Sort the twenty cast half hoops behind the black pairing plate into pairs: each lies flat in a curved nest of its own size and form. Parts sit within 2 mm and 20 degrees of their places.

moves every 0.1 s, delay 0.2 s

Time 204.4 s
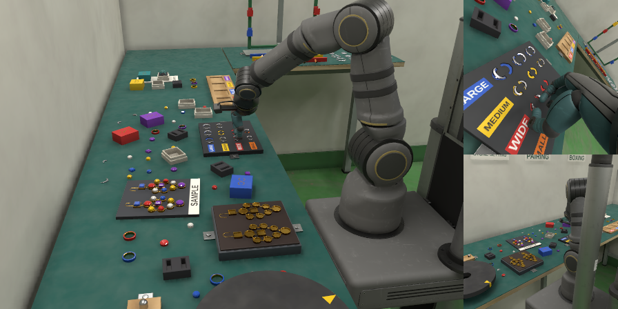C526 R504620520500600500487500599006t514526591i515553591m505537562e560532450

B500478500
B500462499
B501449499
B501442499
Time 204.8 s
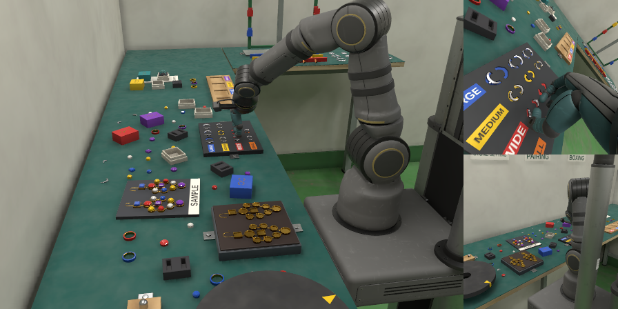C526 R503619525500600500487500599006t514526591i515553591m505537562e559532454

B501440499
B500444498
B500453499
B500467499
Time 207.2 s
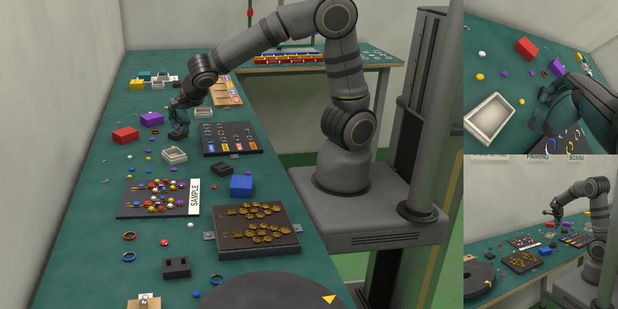C526 R464612508500600500439500579006t514526591i515553591m505537562e553532484

R493500416499480500500
R499500416499480500500
R505500415499480500500
R511500416499480500500
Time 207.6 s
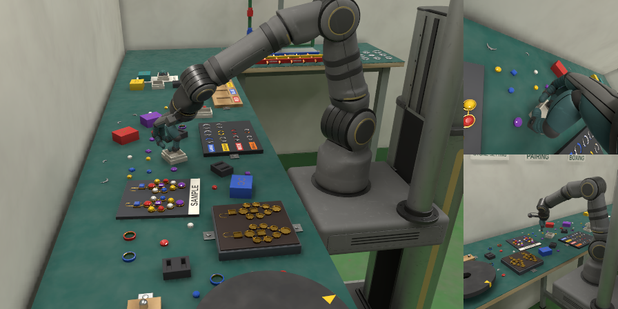C526 R460612480500600501423500564006t514526591i515553591m505537562e552533479

R515500416499480500500
R521499417500480500500
R526500418500480500500
R532499419500480500500
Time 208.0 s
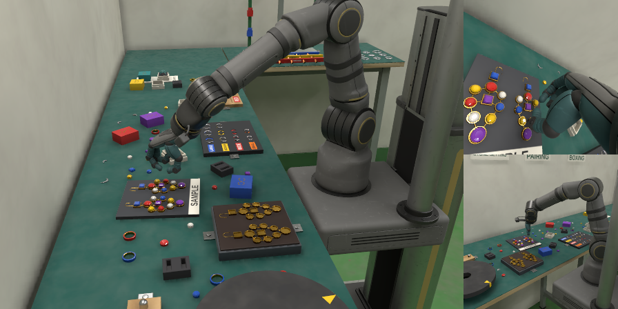C526 R464612452500600500411500545006t514526591i515553591m505537562e553533475

R537500421499480500500
R542500424499481500500
R547500427499481500500
R552499430499480500500
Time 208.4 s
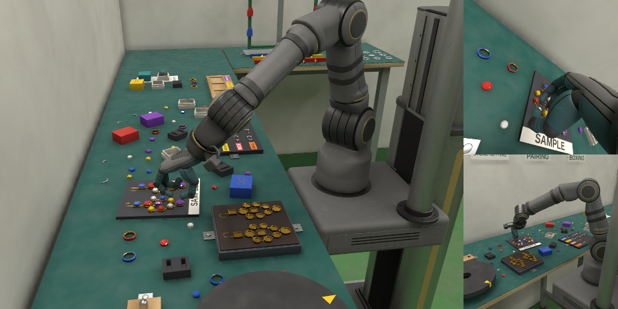C526 R474612426500600501403500524006t514526591i515553591m505537562e554534471

R556499433500480500500
R556500440500482500500
R553500449500484499500
R543502462499487499500
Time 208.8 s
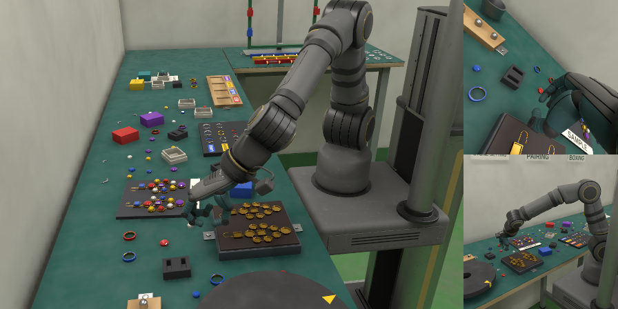C526 R492612403499600501400499502006t514526591i515553591m505537562e556534467

R532503474499490499500
R519504485
R509505493
hold
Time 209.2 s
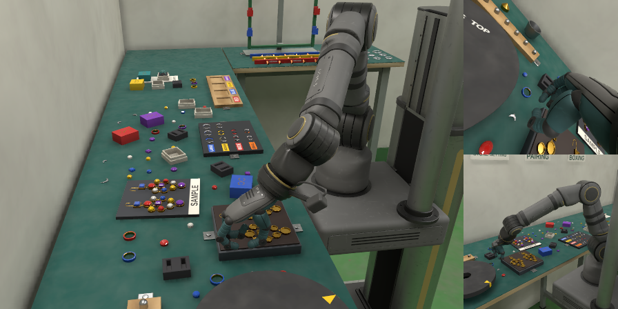C526 R506612390500600500401500488006t514526591i515553591m505537562e558535464

hold
R499500501500500500500
hold
hold
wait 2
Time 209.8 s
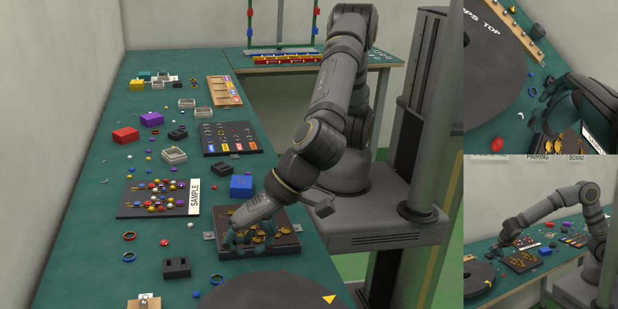C526 R507614389500600500401500486006t514526591i515553591m505537562e558535463

R499499502
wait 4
R500500501
R500503501
R500505501
R499507501
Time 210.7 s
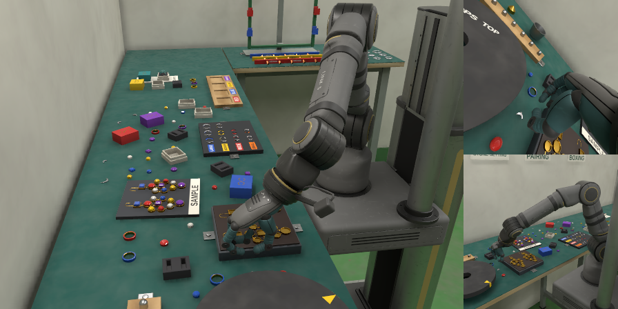C526 R507613389500600500401500486006t514526591i515553591m505537562e558535463

R499507501
R499507501
R500507501
R500507501
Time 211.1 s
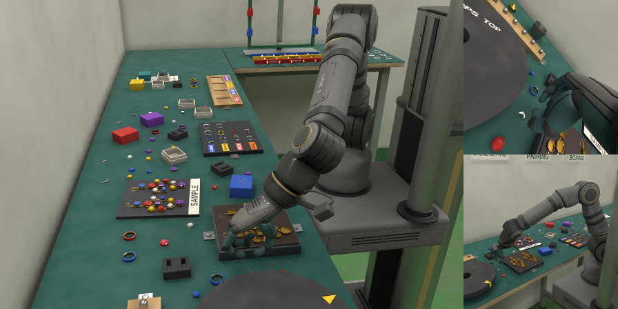C526 R507615389500600500401500486006t514526591i515553591m505537562e558536462

R500507501
R500507501
R499507501
R499507500
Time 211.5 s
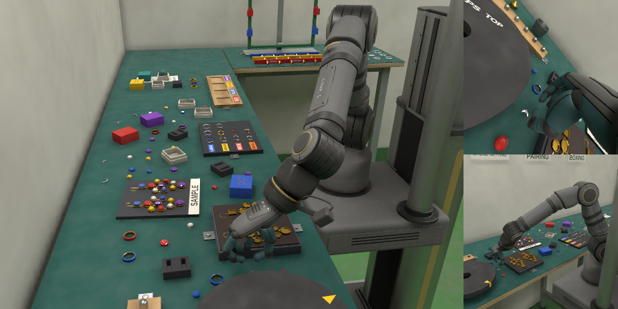C526 R507618389500600500401500486006t514526591i515553591m505537562e558536461

R499507500
R500507501
R500507501
R500507501
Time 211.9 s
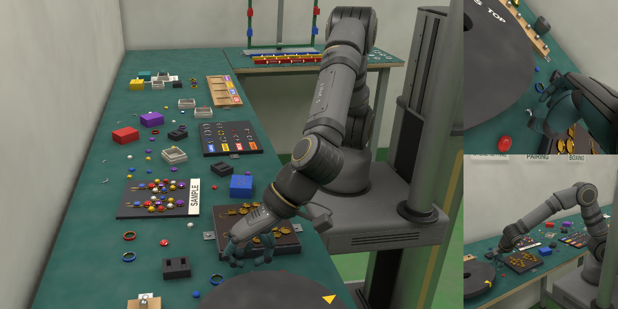C526 R507620389500600500401500486006t514526591i515553591m505537562e557536460

R500507501
R500507501
R499506501
R499506501
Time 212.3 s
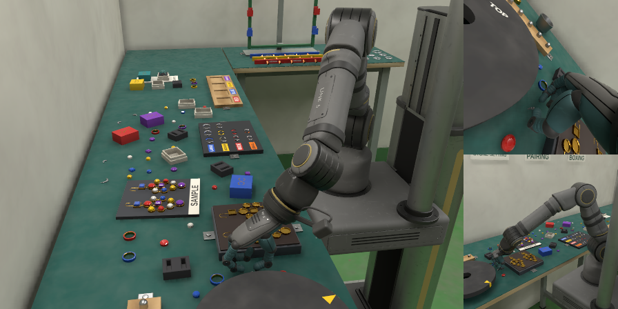C526 R507623389500600500401500486006t514526591i515553591m505537562e557537459

R499506501
R500506501
hold
R499499501
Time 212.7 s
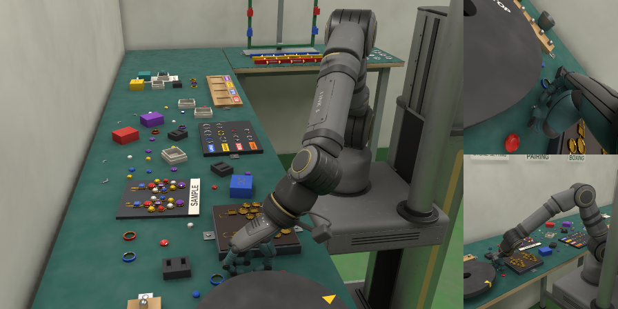C526 R507625389500600500401500486006t514526591i515553591m505537562e557537458

R499499501
hold
Ri500500501
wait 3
Rt500503500i500497500
Rt500505500i500495500
R500501501
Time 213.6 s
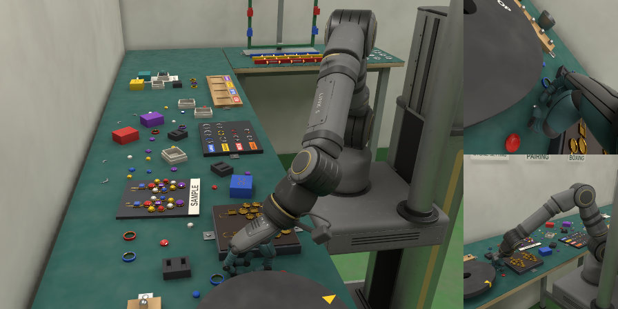C526 R507625389500600500401500486005t514526591i515552592m505537562e557537458

Ri500495500
Rt500503500i500495500
hold
Rt500499499i500499499
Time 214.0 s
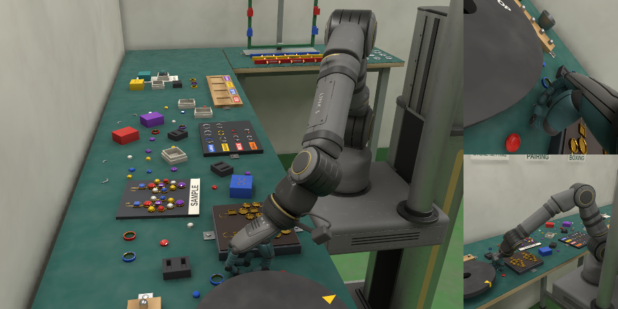C526 R507625389500600500401500486000t514531591i515547592m505537562e557538458

Rt501502498i501498498m500500498
Rm500500497
Rt501504498i501497499
Rm500500497
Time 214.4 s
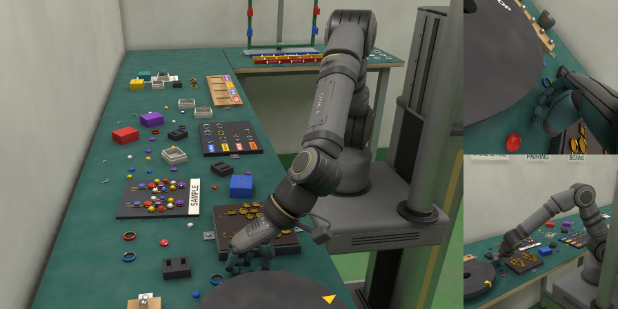C526 R507626389500600500401500486000t514531590i516546591m505537562e557538458

Rt501502499i500498500m500500497
Rt500502499i500497499
Rm500500497
hold
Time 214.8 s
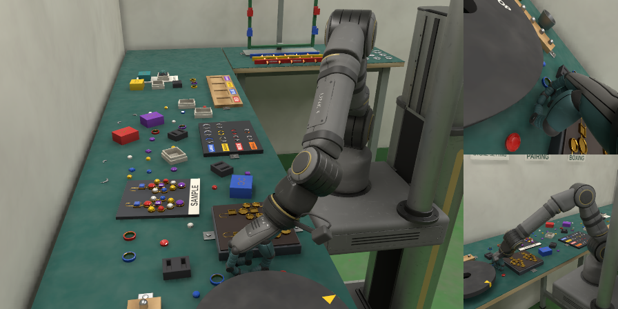C526 R507626389500600500401500486000t515532590i516545591m505537558e557538458

R499498500m500500498
R499494500
R499487501i500498499m500501499
R499479501t501501500i500499500
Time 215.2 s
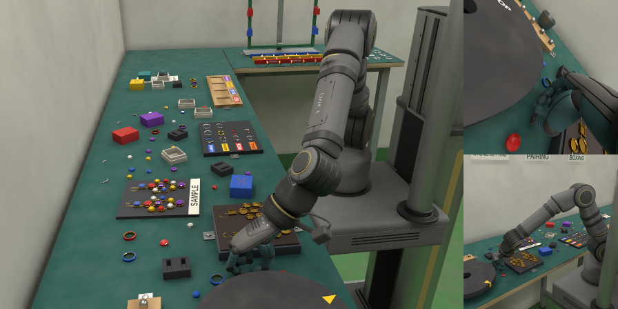C526 R507625389500600500401500486000t515532590i516545591m505537555e557538458

R495473502500499500500m500500501
R488470504500498500500
R475472509500495500500t500502500i500498499m500499502
R460477514500492500500
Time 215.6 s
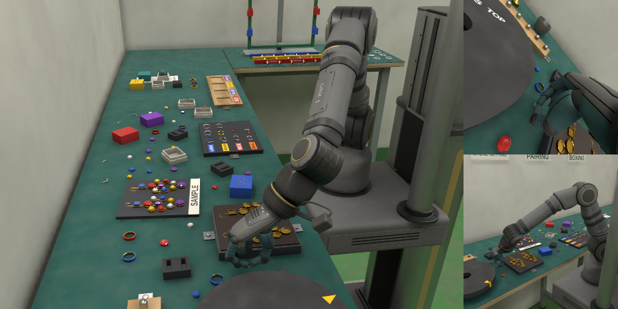C526 R506619389500600500401500486000t515531590i516545592m505537555e557536461

R447485521500488500500
R439492529500486500500
R436497537499484500500
R437499544499484500500
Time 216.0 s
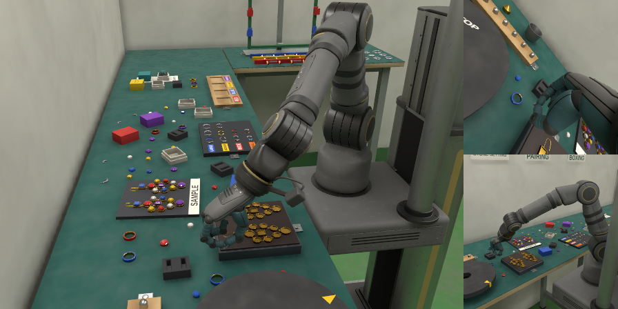C526 R494612394500600501403500477000t515532590i516545591m505536556e556535465

R441499550499483500500
R446499556500483501500
R452499561500483501500
R458499565500483501500t500503499i500497499
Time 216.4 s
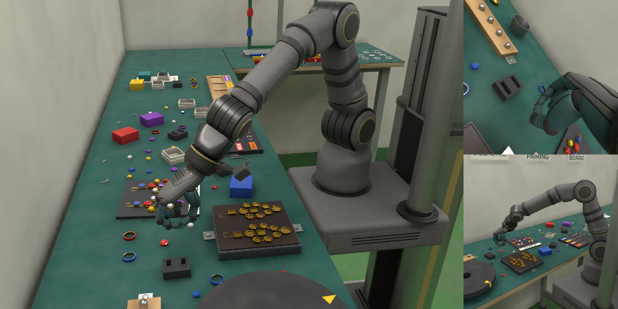C526 R474612407501600500409501459000t515532590i516545591m505536556e550535470

R465499569500483501500
R471499572500483501500i501496498m500501499
R479499576500483500500
R485500579500483500500t500502499i500498499
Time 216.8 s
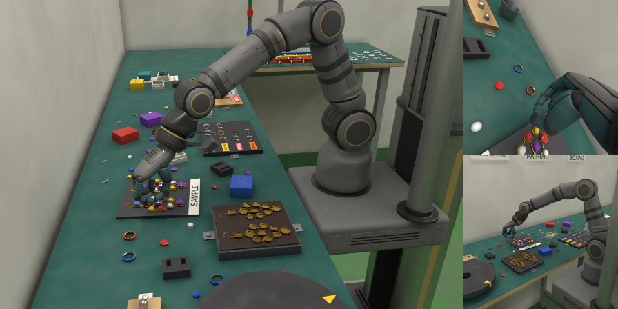C526 R460612428500600500418500443000t515532591i516544592m505536556e544535479

R493500581500483500500i500498499m500500501
R500500583500483500500
R508499584500483500500
R515499585500483500500
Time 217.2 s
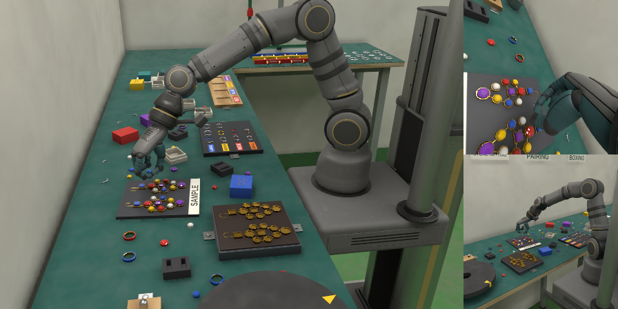C526 R456612453500600500430500429000t515532591i516544592m505537556e542536490

R523499584500483500500
R530500584500483500500
R538500583500483500500t501503498i501497498
R544500582501483500500
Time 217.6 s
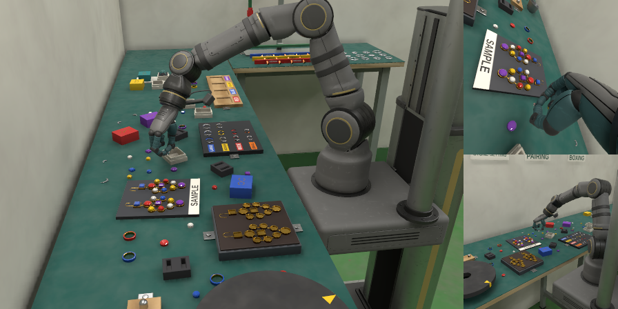C526 R461612481500600500445500417000t515532591i516544592m505537557e545536499

R552503580501483500500t501504498m500500499
R558507578501483499500i500496498
R562514573501483499500m500500498
R562521565500484499500
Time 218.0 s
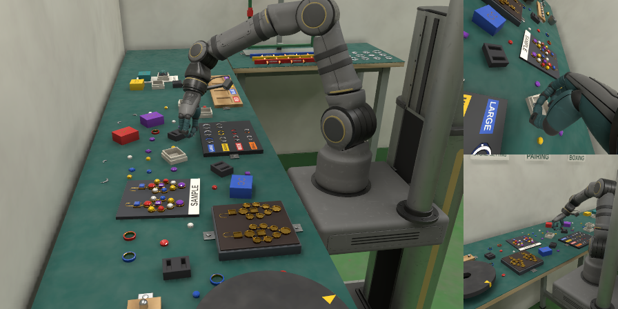C526 R475612507499600500461499408000t515532591i516544591m505537556e549536505

R555524553500487499500
R544522539500490499500
R530516525501493499500
R517509513
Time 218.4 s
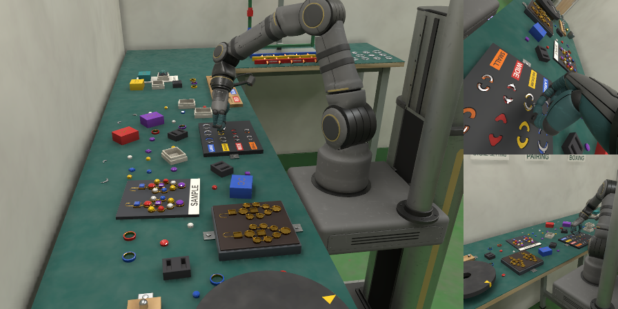C526 R494618528499600499477499403000t515532591i516544591m505537555e553537511

Rt500503499i500498499
Rt500502499m500500501
Rm500500502
hold
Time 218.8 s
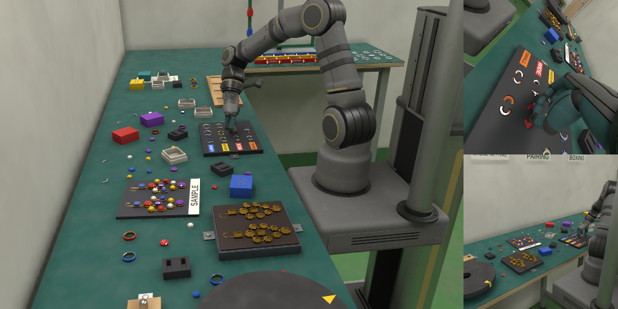C526 R500621532499600500482500402000t515532591i516544592m505537555e554538514

hold
hold
R499500499
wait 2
R500500500500497500500
R501500500500490499500e499503506
R502500499500484499500
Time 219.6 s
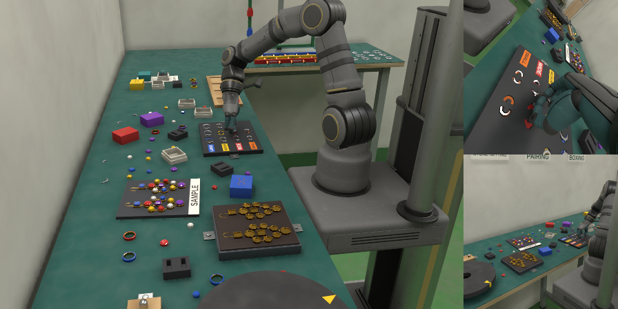C526 R500621532499600500482500402000t515532591i516544592m505537556e554538513

R502500499500481500500
R502501499500481500500
R502500500500482500500
R502501500500483500500
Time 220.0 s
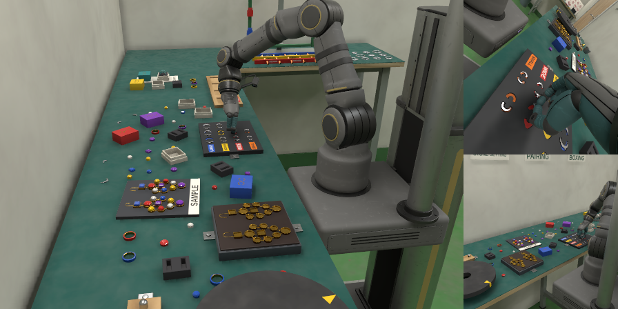C526 R501621532500600500498500400000t515532591i516544592m505537556e553539515

R502500500500485500500
R501500499500487500500
R501500500500489499500
R501500500500491499500
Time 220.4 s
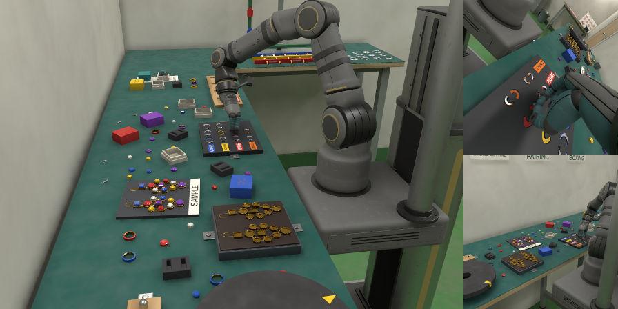C526 R501621532500600500517500401000t515532591i516544592m505537556e551540517

R501501500501494500500
hold
R500501499500498500500
R499501500
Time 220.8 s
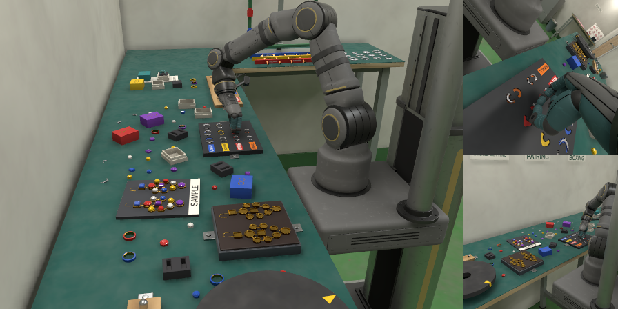C526 R502622532500600500526500404000t515532591i516544592m505537556e550541517

hold
R500500500500500500500
R500500500
hold
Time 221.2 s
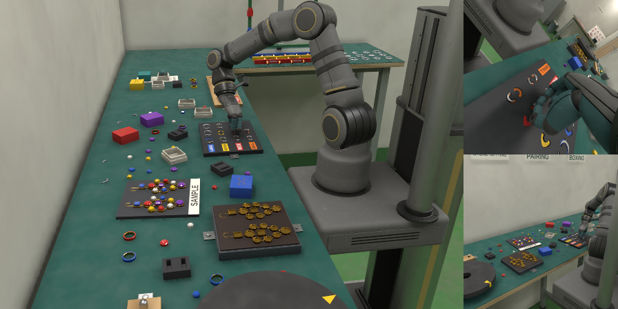C526 R502622532500600500528500404000t515532591i516544592m505537556e550541517

hold
hold
hold
hold
Ri500499499
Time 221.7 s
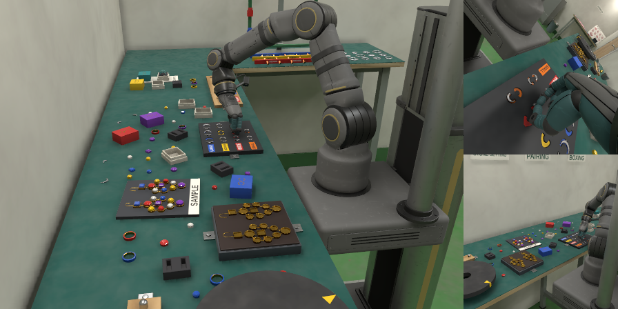C526 R502622532500600500527500404000t515532591i516544592m505537556e550541517

Rt500501500i500499500
Rt500499500i500501500
Rt500498500
Rt500497500i500503500
Rt500495500i499507500m500500502
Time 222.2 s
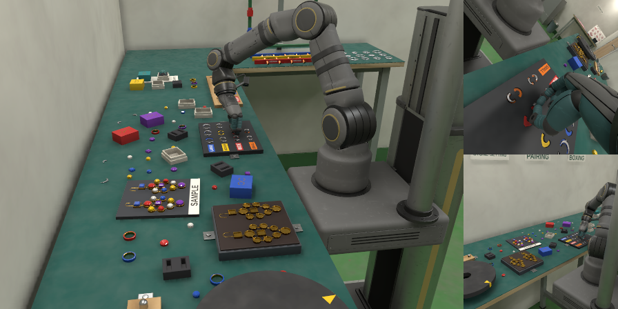C526 R502622532500600500527500404000t515532591i516544592m505537556e550541517

Ri499507500m500499503
Rm500500504
Rm500499503
Rm500500502
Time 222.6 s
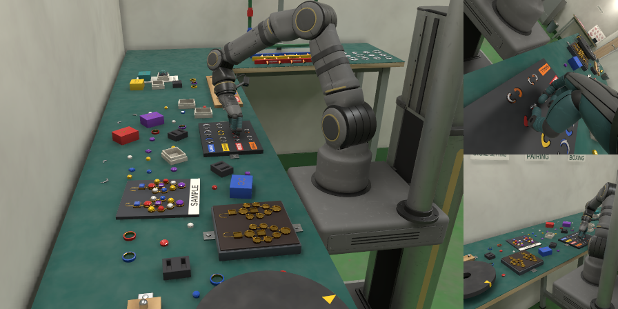C526 R502622532500600500527500404004t515527591i515551592m505536559e550541517

Rm500500502
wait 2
R500500501500499500500
R500500500500494500500
R501500500500489500500
R501499499500485500500
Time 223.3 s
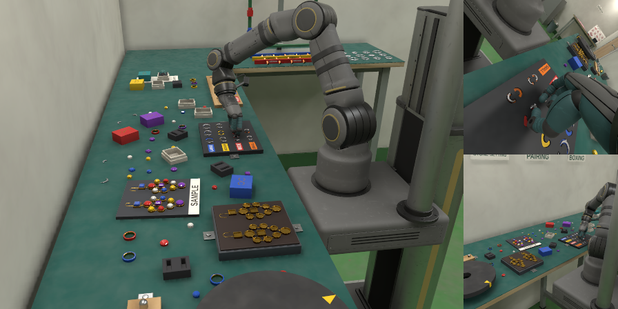C526 R502622532500600500528500404005t515526591i515552592m505536562e550541517

R502499500500484500500
R502499500500485500500
R502499500500487500500
R501499500500491500500
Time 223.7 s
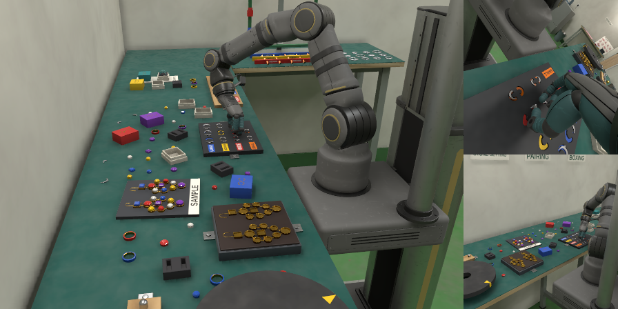C526 R502622532500600500541500409005t515526591i515552592m505536562e549542518

R500499500500494500500
R500501500
R500503500
R500505500
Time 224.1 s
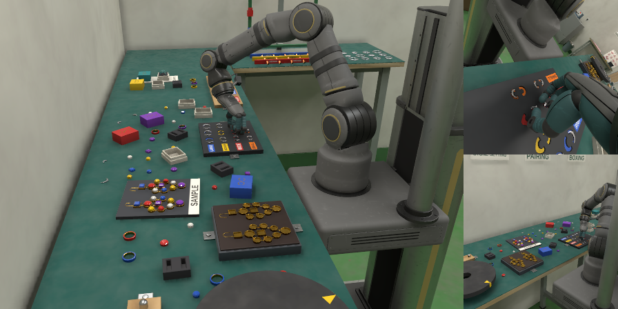C526 R503622532500600500551500414005t515526591i515552592m505536562e548542518

R500505500
R500500500
hold
Ri500501501
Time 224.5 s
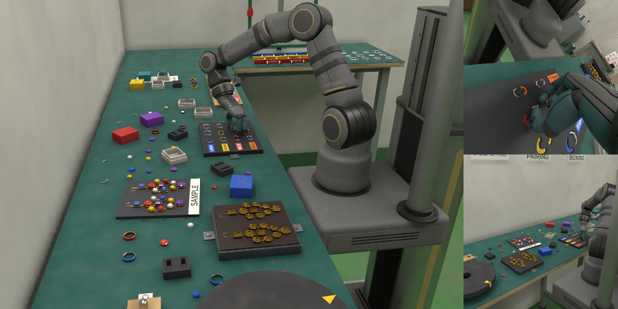C526 R503622532500600500552500415005t515526591i515552591m505536562e548542518

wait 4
Rt500503500i500498501
Rt500505500i500495500
hold
R499501500i501495500
Rt500503500i501495500
Ri501495500
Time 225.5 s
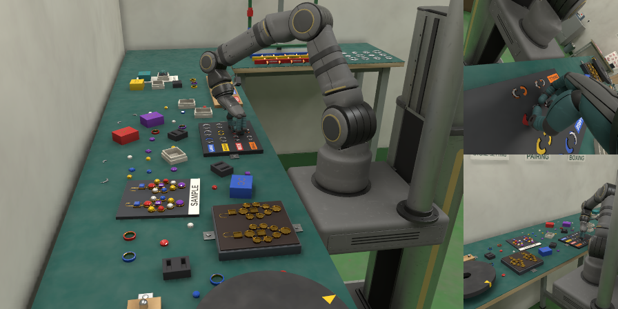C526 R503622532500600500552500415000t515530591i515549592m505536562e548542518

Rt500500499i500499499
Rt500502498i500497498m500500498
Rm500500497
Rt501504498i501496499
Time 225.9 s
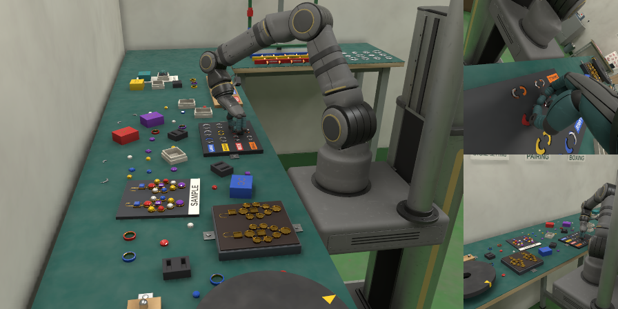C526 R503622532500600500552500415000t515531591i516546592m505536562e548542518

Rt501503499i501497499m500500497
Rm500500497
hold
Rm500500497
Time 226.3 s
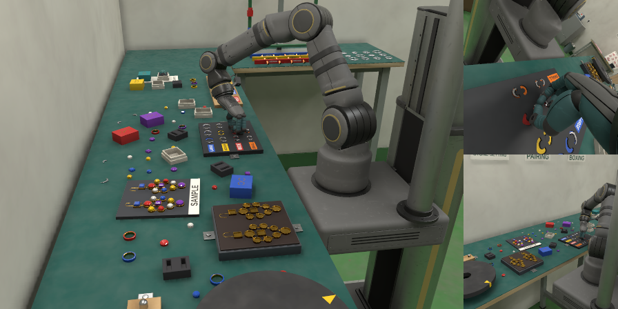C526 R503622532500600500552500415000t515532590i516545591m506536559e548542518

hold
R500500500
R500498500
R499497500500503500500
R498495500500509500500
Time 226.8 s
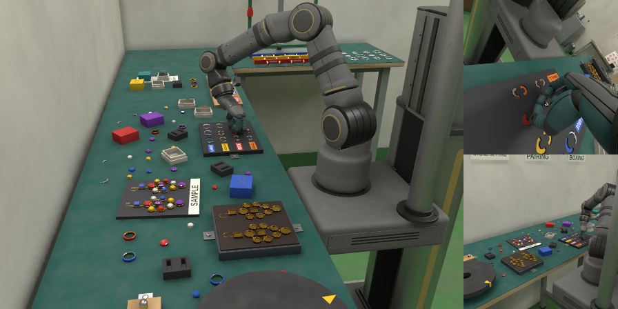C526 R503622532500600500552500415000t515532590i516545592m506537555e548542518

R497495500500519500500i500496498m500501499
R496497501500530500500
R495500501500534500500
R495501501500530500500
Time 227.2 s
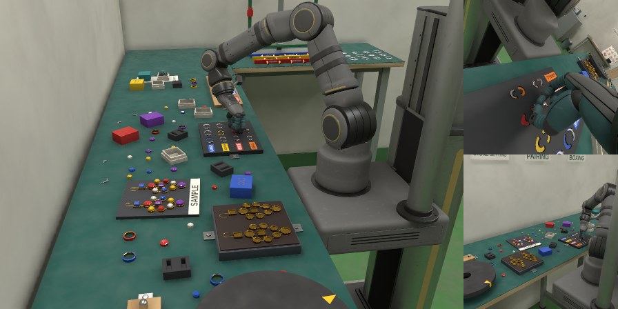C526 R502621532500600500545500411000t515532590i516545592m506537555e549542517

R497501500500521500500
R498500500500512500500
hold
hold
